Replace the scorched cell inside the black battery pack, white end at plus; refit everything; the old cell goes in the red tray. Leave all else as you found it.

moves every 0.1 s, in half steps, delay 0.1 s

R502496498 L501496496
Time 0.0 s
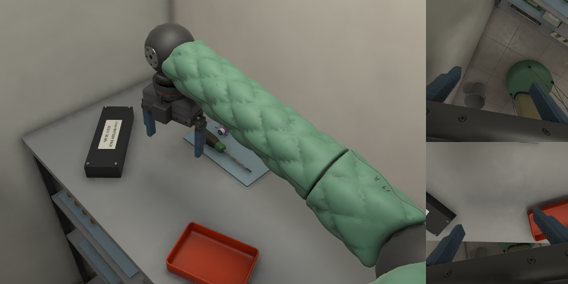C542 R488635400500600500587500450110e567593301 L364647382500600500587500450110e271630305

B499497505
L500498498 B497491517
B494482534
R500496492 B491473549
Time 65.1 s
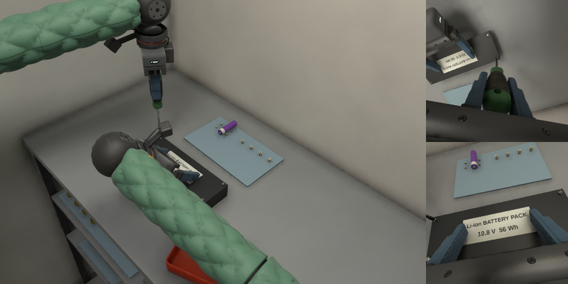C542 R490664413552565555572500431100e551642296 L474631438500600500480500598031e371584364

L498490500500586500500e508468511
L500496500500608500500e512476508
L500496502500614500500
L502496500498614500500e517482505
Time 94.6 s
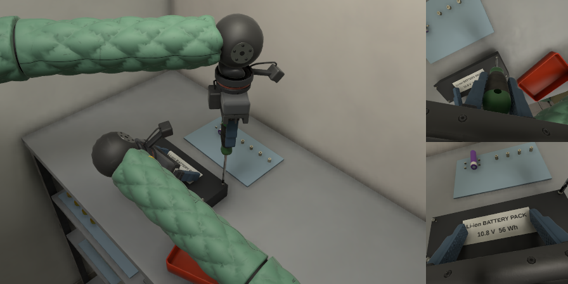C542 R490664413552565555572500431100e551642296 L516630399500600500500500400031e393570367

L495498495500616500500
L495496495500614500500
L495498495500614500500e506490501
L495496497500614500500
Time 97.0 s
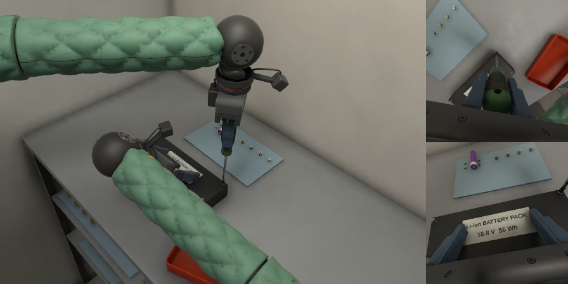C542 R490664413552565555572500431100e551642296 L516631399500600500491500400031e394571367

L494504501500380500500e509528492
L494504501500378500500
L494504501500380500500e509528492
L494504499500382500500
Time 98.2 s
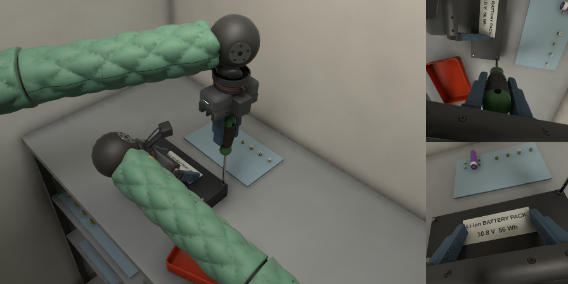C542 R490664413552565555572500431100e551642296 L515631400500600500574500567031e394586363

hold
L497496496
L497488496500504500500
L498488498500542500500
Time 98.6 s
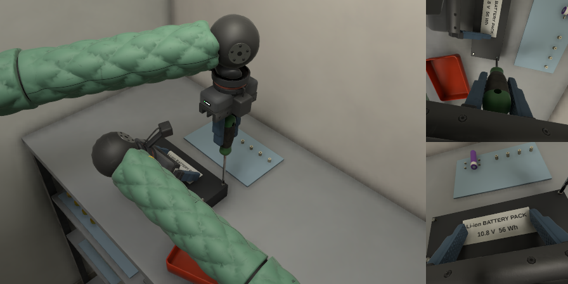C542 R490664413552565555572500431100e551642296 L514631400500600500573500569031e394586363

L500490500500586500500e506472509
L502494498500610500500e508466511
L502494498500612500500
L502496498498614500500
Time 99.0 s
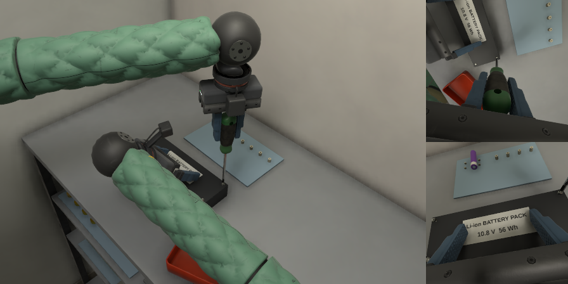C542 R490664413552565555572500431100e551642296 L515630400500600500599500516031e394581365

L500498500500616500500e511476506
L502498498500616500500
L499498496500614500500
L499496494500616500500e509480504
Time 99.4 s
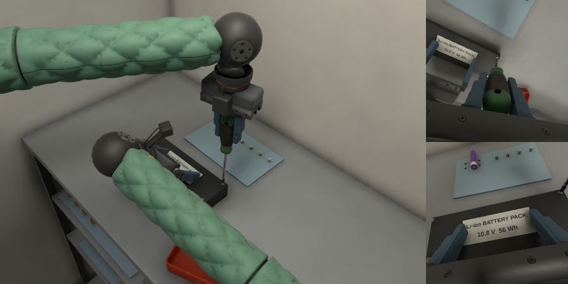C542 R490664413552565555572500431100e551642296 L516630400500600500579500439031e394576366

L499496496500614500500
L499496496500614500500
L499498494500616500500e509484502
L499498494500614500500
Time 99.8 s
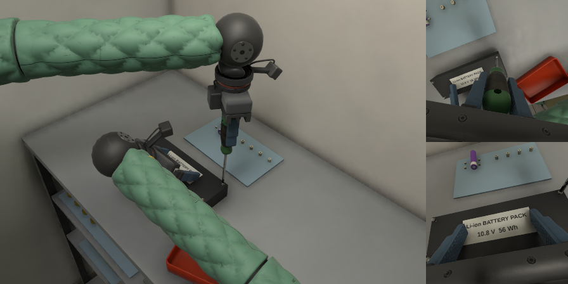C542 R490664413552565555572500431100e551642296 L516630399500600500510500400031e394572367

L497498494500614500500
L497498493500616500500e504488501
L495496495500614500500e507484503
L495496497500616500500
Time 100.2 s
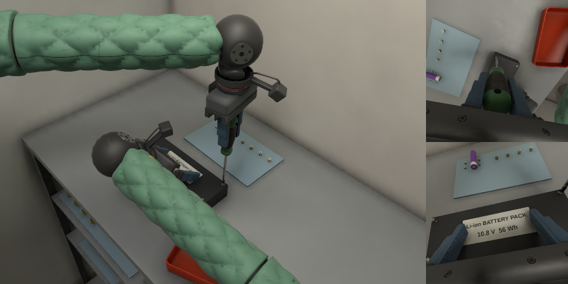C542 R490664413552565555572500431100e551642296 L516630398500600500435500424031e393568368

L493498497500616500500
L493496497500616500500e506490501
L493496497500614500500
L494496499500614500500
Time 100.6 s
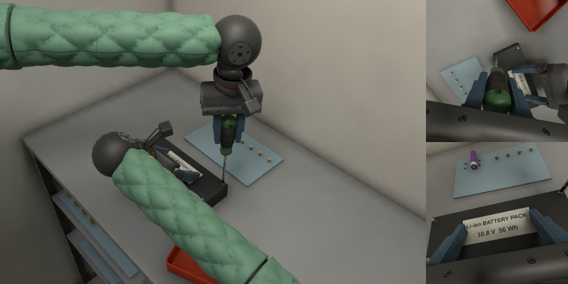C542 R490664413552565555572500431100e551642296 L515630398500600500400500496031e393565368

L494500499500614500500e508494500
L494504499500606500500
L496506499500584500500
L498506498500510500500
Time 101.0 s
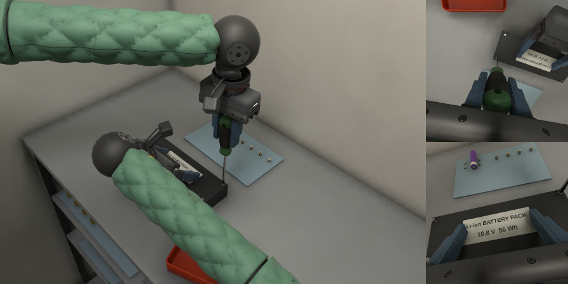C542 R490664413552565555572500431100e551642296 L515631398500600500425500567031e392562369

L500504498500434500500e509516496
L502504498500390498500
L502504498500380498500e511522496
L502504498500380500500
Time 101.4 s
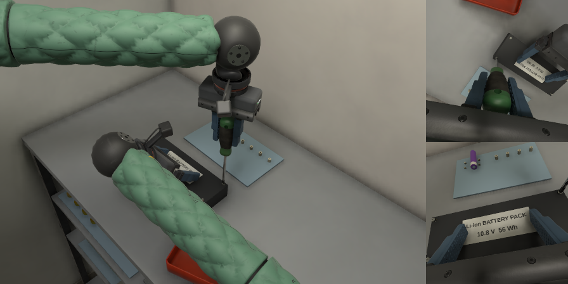C542 R490664413552565555572500431100e551642296 L515631398500600500404500529031e392563369

L502504498500378500500
L502504498500380500500e511528494
L500504500500380498500
L500504500500378498500e507524495
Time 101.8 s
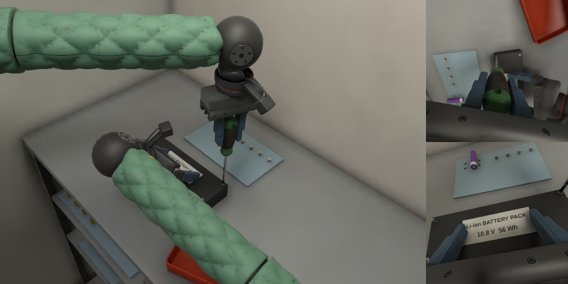C542 R490664413552565555572500431100e551642296 L516631398500600500414500449031e393566368

L498504502500378500500
L498504502500378500500
L498504502500380500500e513526493
L496504503500380500500
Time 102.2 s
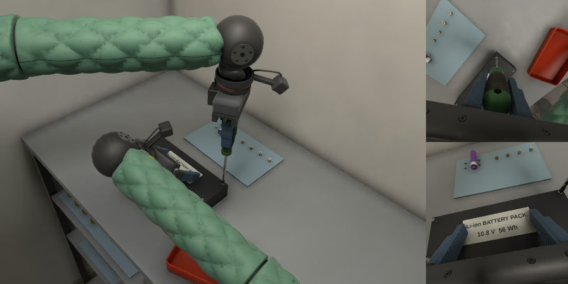C542 R490664413552565555572500431100e551642296 L516631399500600500491500400031e394571367

L496504501500382500500
L494504501500378500500e509530492
L494504501500382500500
L494504501500378500500
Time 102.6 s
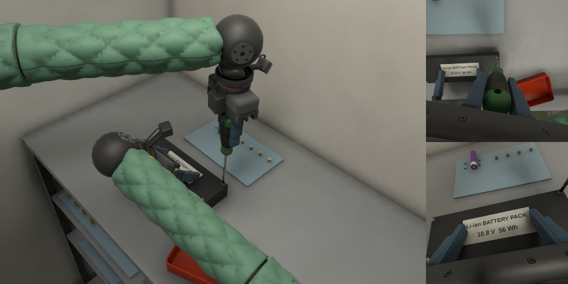C542 R490664413552565555572500431100e551642296 L516631400500600500559500419031e394574366

L494504499500378500500e508532490
L494504499500378500500
L491504498500378500500
L493504497500380500500e508536488
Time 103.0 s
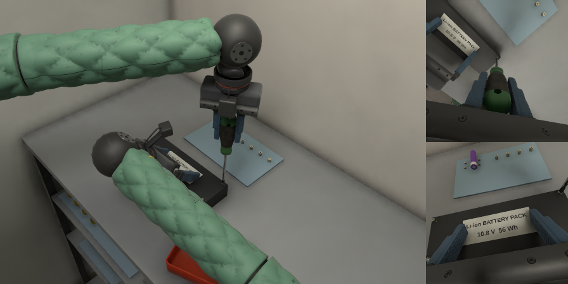C542 R490664413552565555572500431100e551642296 L515631400500600500599500490031e394579365

L493504495500380498500
L493504495500386500500e510534488
L495504497500424500500
L497504496498466500500
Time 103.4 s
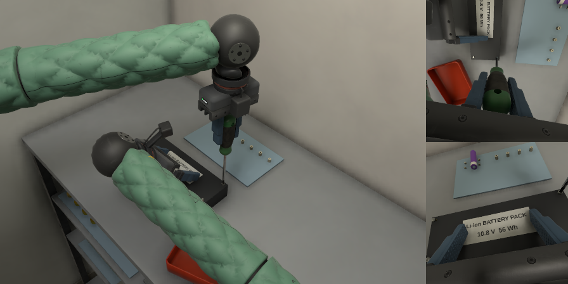C542 R490664413552565555572500431100e551642296 L515631400500600500577500564031e394585363

L497504496
hold
hold
L497496496500498500500
L497488496500504500500
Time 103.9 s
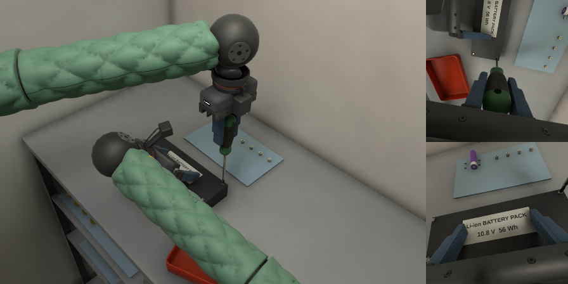C542 R490664413552565555572500431100e551642296 L514631400500600500572500569031e394586363

L500486498500540500500
L500490500500582500500e508472509
L502496500500608500500e508468509
L500496500500616500500
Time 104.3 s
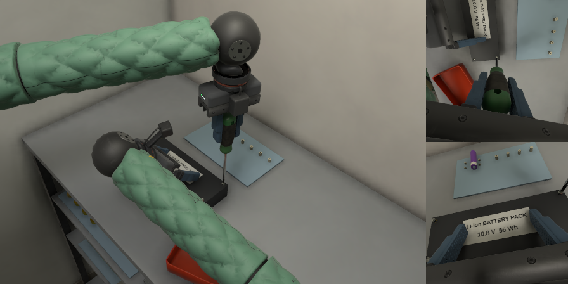C542 R490664413552565555572500431100e551642296 L515630400500600500593500538031e394584364

L502496498500616500500
L502498498500614500500e509476506
L502496498500614500500
L501498496500616500500
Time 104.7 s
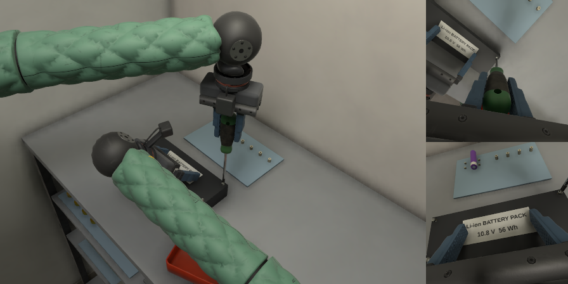C542 R490664413552565555572500431100e551642296 L516630400500600500591500459031e394578365

L499496496500616500500e511480504
L499498494500616500500
L499496494500612500500
L499498492500612500500e509486502
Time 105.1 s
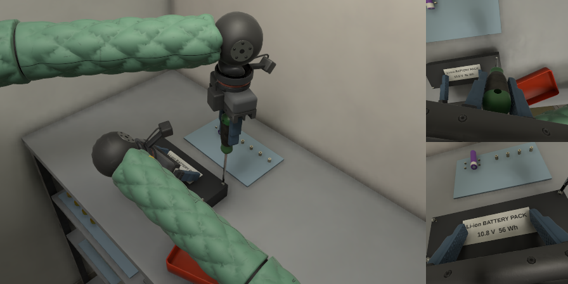C542 R490664413552565555572500431100e551642296 L516630399500600500531500405031e393573367

L499496494500614500500e507480503
L497496496500614500500
L495498495500616500500
L495496495500614500500e504488501
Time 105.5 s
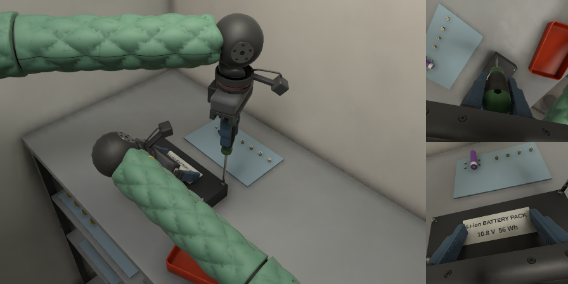C542 R490664413552565555572500431100e551642296 L516630398500600500452500412031e393569368

L495498495500614500500
L495498497500616500500
L493498497500612500500e504488501
L493496497500614500500
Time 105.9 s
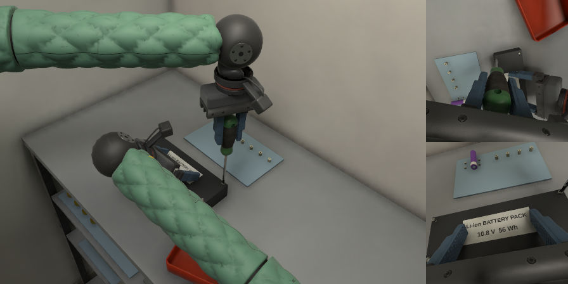C542 R490664413552565555572500431100e551642296 L516630398500600500403500474031e393566368

L494496499500614500500
L494498499500612500500
L494502501500606498500e502496500
L496508499500588498500
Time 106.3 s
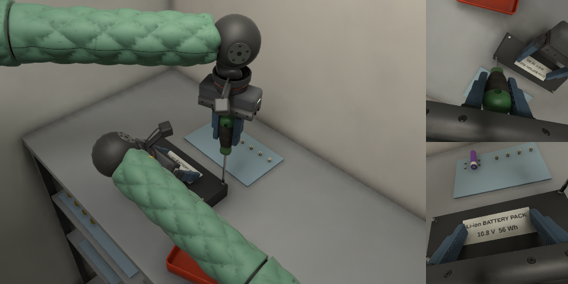C542 R490664413552565555572500431100e551642296 L515630398500600500414500552031e392563369

L498506498500518500500
L499504496500440500500
L501504496500394500500e511522496
L502504498500382500500
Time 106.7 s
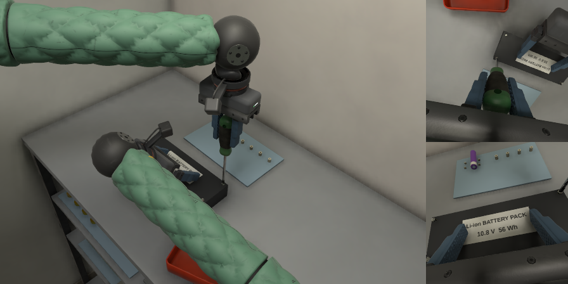C542 R490664413552565555572500431100e551642296 L515631398500600500413500549031e392563369

L502504498500382500500e513520495
L502504498500380498500
L500504500500382498500
L500504500500382500500e511526494
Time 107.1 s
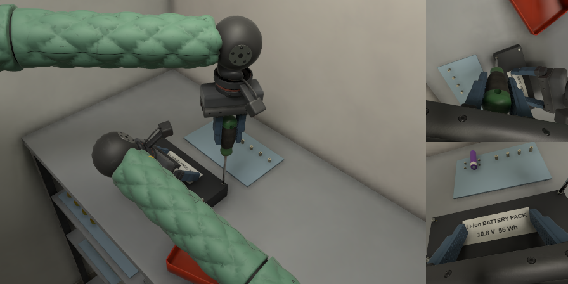C542 R490664413552565555572500431100e551642296 L516631398500600500405500469031e393565368

L500504502500378500500
L500504500500378500500
L498504502500382500500e513526493
L498504502500382500500
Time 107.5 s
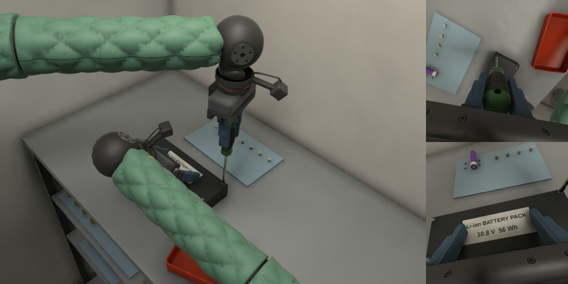C542 R490664413552565555572500431100e551642296 L516631399500600500459500409031e394569368

L496504503500380500500e507524493
L496504501502378500500
L494504501500380500500
L494504501500380500500e509530492
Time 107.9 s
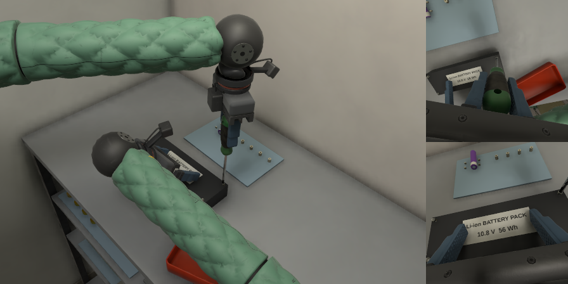C542 R490664413552565555572500431100e551642296 L516631399500600500539500408031e394573367

L494504501500380500500
L494504499500380500500
L494504499500378500500e508530490
L493504497500380500500
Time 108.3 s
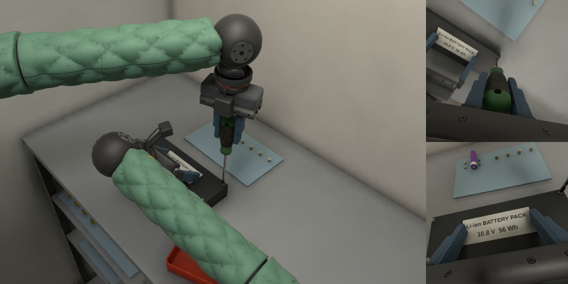C542 R490664413552565555572500431100e551642296 L515631400500600500595500468031e394578365

L493504497500382500500
L493504495500380500500e506538487
L493504495500384500500
L495504495500416500500
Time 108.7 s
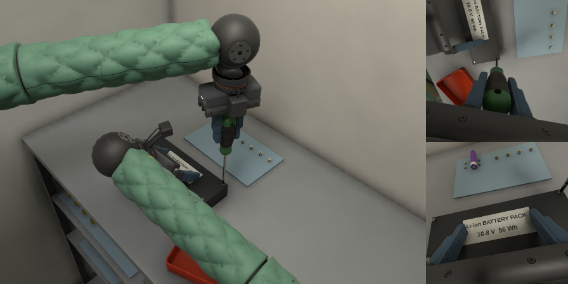C542 R490664413552565555572500431100e551642296 L515631400500600500588500547031e394584364

L497504496500460500500
hold
hold
L497496496
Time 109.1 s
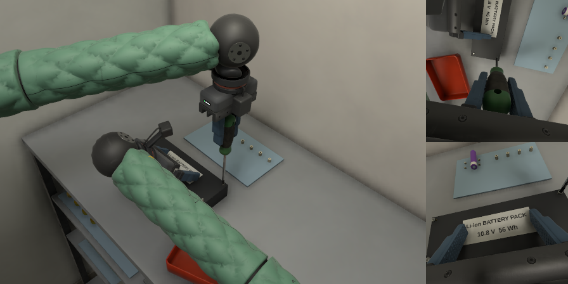C542 R490664413552565555572500431100e551642296 L514631400500600500572500569031e394587363

L497488496500506500500
L500486498500544500500e507478507
L500490500500586500500e506470509
L500494500500610500500e508470509
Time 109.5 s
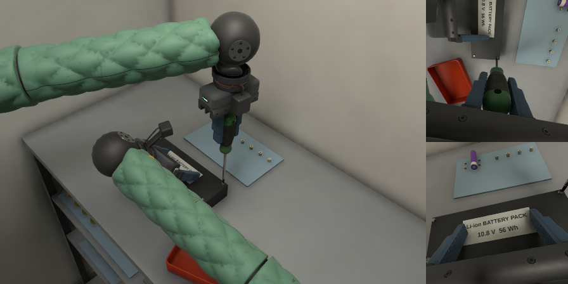C542 R490664413552565555572500431100e551642296 L515630400500600500585500553031e394585363

L500496498500614500500
L502496498500614500500
L502498498500614500500e509476506
L502496498500614500500
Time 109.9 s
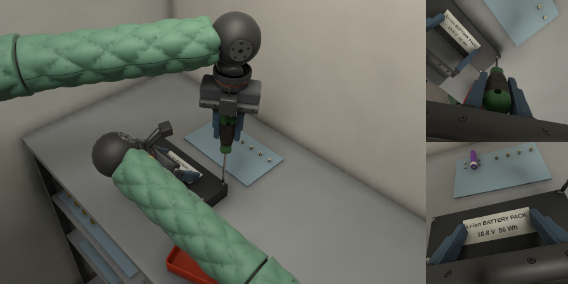C542 R490664413552565555572500431100e551642296 L515630400500600500597500475031e394580365

L501498496500614500500
L501498496500614500500e511480504
L499496496500614500500
L499496496500614500500
